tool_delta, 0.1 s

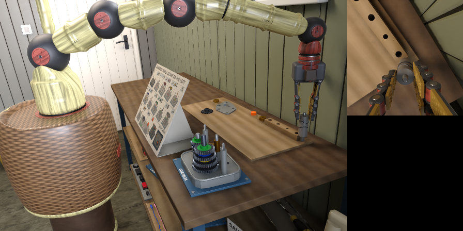R 419 376 881, 0 100 0, 97 0 -22, 28. Base. Camera 494, -4 36 93, 100 10 0

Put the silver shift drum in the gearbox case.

R501500491500500500489 B500500500
